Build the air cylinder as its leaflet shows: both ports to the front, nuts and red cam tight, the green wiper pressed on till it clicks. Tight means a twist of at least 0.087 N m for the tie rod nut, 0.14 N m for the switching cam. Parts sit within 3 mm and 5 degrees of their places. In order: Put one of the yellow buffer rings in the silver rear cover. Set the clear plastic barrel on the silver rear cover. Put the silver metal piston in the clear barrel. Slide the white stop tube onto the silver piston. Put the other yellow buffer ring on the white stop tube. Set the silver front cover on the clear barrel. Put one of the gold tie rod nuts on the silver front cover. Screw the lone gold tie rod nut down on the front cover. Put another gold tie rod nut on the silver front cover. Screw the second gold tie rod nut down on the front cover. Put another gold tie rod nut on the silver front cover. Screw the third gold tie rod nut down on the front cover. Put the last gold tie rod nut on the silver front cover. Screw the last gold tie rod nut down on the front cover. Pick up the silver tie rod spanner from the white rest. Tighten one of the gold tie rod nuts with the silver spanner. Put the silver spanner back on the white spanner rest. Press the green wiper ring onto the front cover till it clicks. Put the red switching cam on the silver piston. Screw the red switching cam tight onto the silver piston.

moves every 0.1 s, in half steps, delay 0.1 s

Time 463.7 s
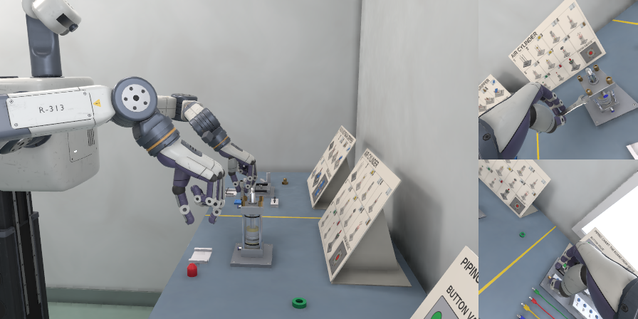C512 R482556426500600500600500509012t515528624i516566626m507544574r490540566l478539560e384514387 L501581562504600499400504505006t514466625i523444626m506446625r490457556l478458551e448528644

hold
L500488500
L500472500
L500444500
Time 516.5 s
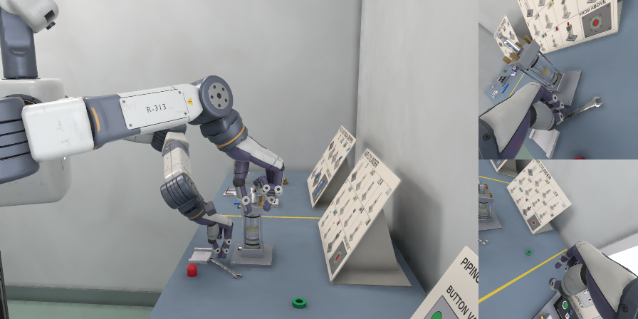C512 R507556440500600500591500542012t515528624i516566626m507544574r490540566l478539560e427514371 L485615521503600502423504436000t515457623i524450625m506451625r490457556l478459551e444543581

L500520500
L500516500
L500508500
hold
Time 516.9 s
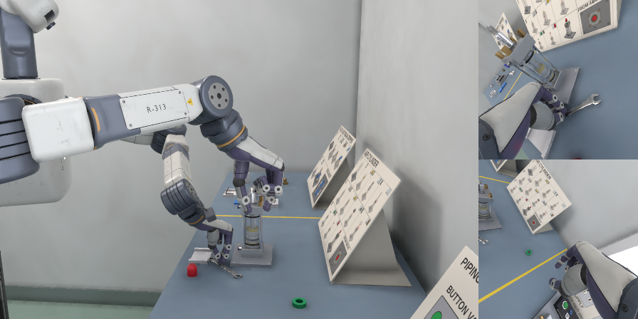C512 R507556440500600500591500542012t515528624i516566626m507544574r490540566l478539560e427514371 L485619521503600502423504436000t515457623i524450625m506451625r490457556l478459551e444545580

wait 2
Lt501495498i499500499m500500499r500501502l500501501
Lt500507500i501490501m501490500r500501504l501501503
Lt500514501i502485501m500486501r500503507l501502507
Lt500515501i500487500m500486501r500502507l500501504
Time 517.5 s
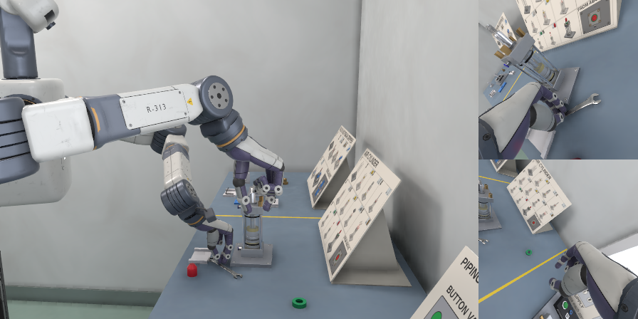C512 R507556440500600500591500542012t515528624i516566626m507544574r490540566l478539560e427514371 L485619521503600502423504436007t515463623i525442626m506442625r490459560l479460555e444545580

Lr500501505
Ll500500502
Lr500500502
Li500499500r500500501
L500498500l501500501
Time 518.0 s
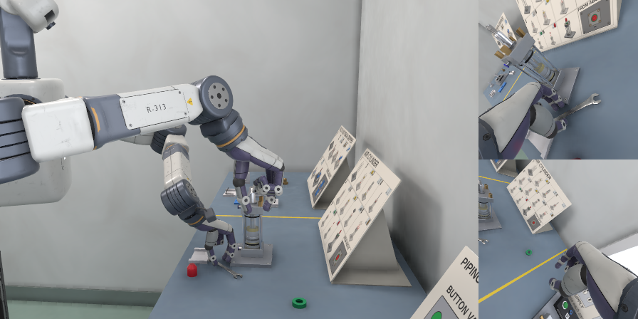C512 R507556440500600500591500542012t515528624i516566626m507544574r490540566l478539560e427514371 L485619521503600502423504436024t515473624i524434625m506434625r490460566l478461558e444545580

L500494500
L500484500
L500476500
L500474500
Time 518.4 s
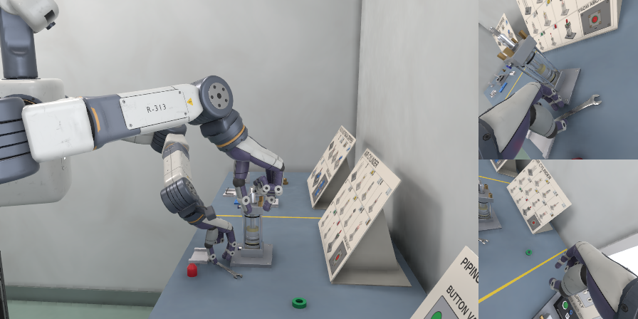C512 R507556440500600500591500542012t515528624i516566626m507544574r490540566l478539560e427514371 L485616521503600502423504436024t515473624i524434625m506434625r490460566l479461559e444543581

L500478500
hold
hold
hold
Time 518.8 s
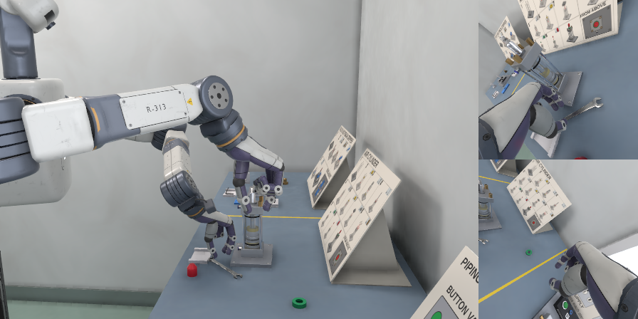C512 R507556440500600500591500542012t515528624i516566626m507544574r490540566l478539560e427514371 L485613521503600502423504436024t515473624i524434625m506434625r490460566l479461559e444542581

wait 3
L499496498500502500500
L499492498500504500500
L496486498500508500500
L496482498502510499500
L496484498502510499500
